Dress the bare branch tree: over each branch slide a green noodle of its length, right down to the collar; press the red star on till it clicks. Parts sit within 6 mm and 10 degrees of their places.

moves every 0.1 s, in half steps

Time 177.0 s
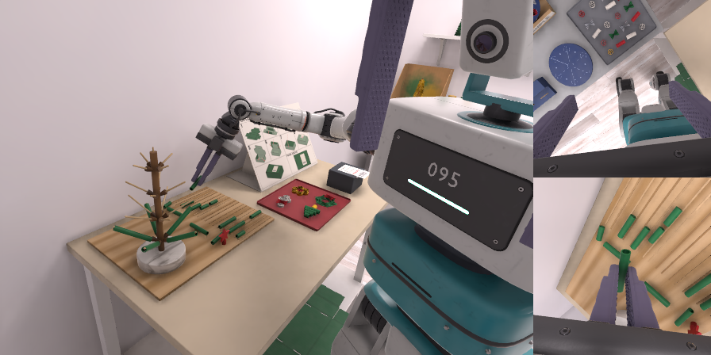C526 R453613468453588492588546486011e558568486 L529523297500600500459500591128e593478267

R465432415537460527500e480484503
R466430418538462525500e470480503
R466434421537468524500
R470444426534474522500
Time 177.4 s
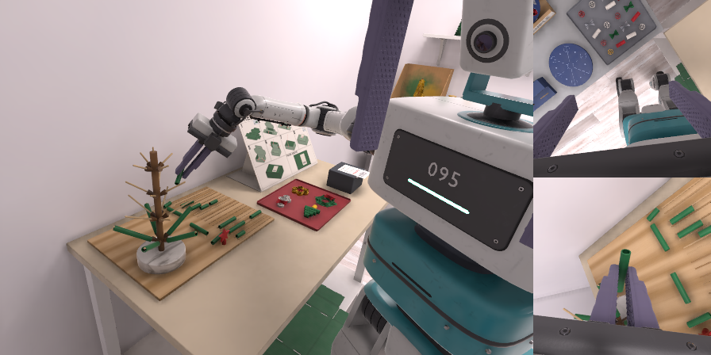C526 R446600452440580501578559520011e551563487 L529523297500600500459500591128e594478267

R479464440524482515500
R488484462513492509500
R496496482505496504500
R499498494
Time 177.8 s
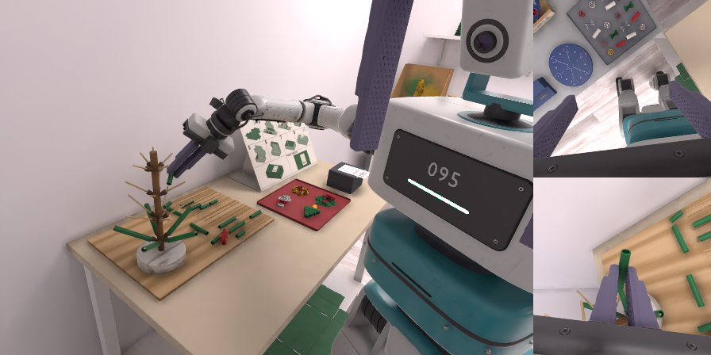C526 R443595443434575505571561535011e545558486 L529523297500600500459500591128e594478267

hold
hold
R499506492
R499510484500502500500
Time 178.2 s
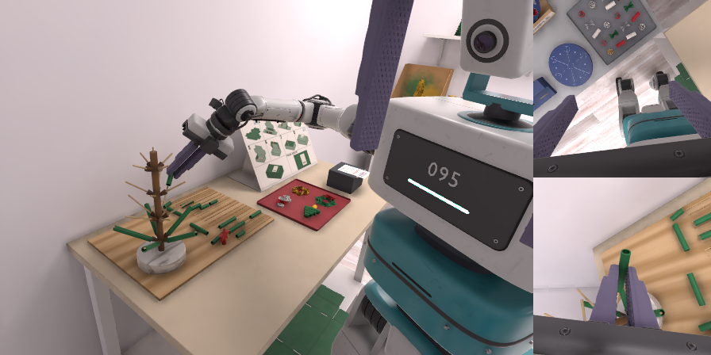C526 R443595442434575505571561534011e544558486 L529522297500600500459500591128e594478267

R499510482
R499510482
R500514476
R500520466
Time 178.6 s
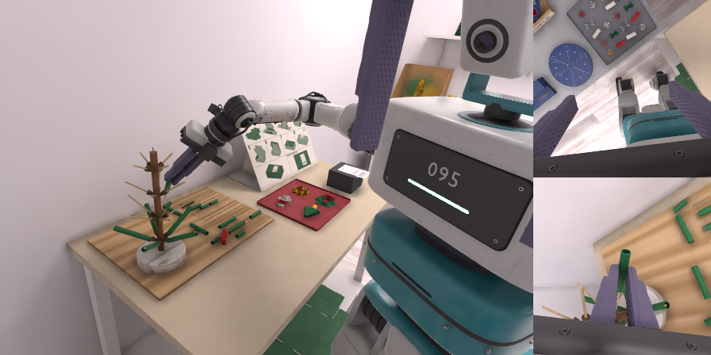C526 R442598437434575506572561534011e541556486 L529522297500600500459500591128e594478267

R500526456
R499528450
R499526457
R501518468497500500511
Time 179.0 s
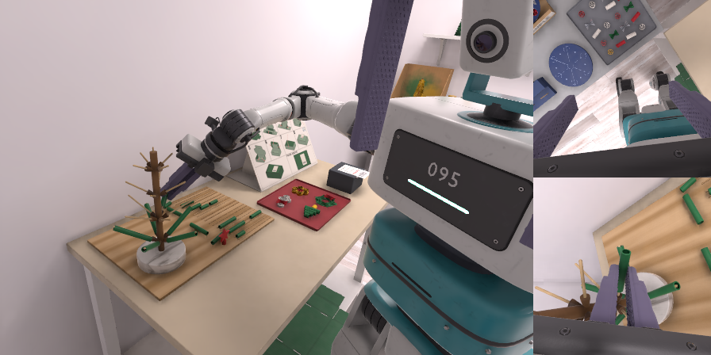C526 R442604427434574506572561534011e532550484 L529523297500600500459500591128e594478267

R502508484
hold
hold
R500500500
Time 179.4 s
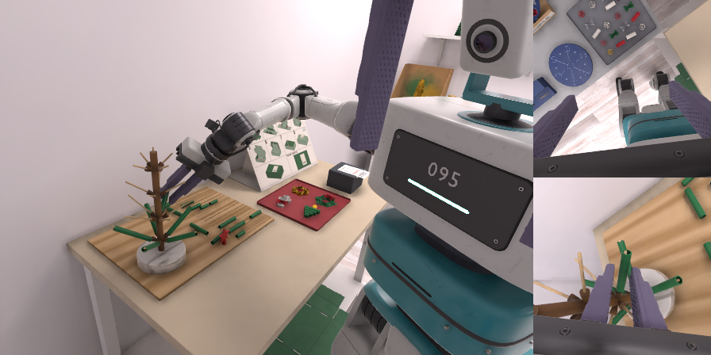C526 R442605426433574505571562533022e531550483 L529523297500600500459500591128e594478267

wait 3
R504494501
R516488502
R539488511492506494500
R558496525479514488500
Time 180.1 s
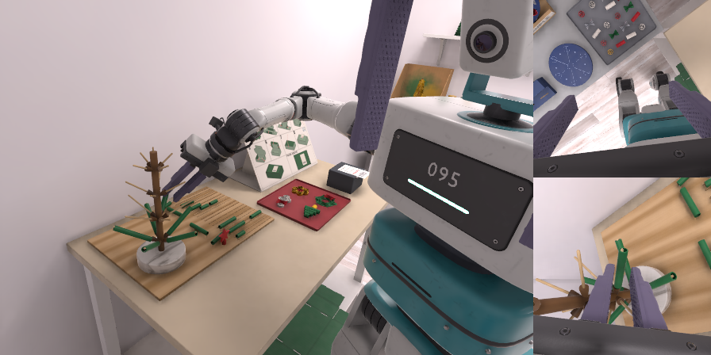C526 R446603427435576504573561530022e535552485 L529523297500600500459500591128e594478267

R574524541464526481500
R580548553453538473500e609560513
R580560556450544466500e602556502
R578562552451546462500e588544495
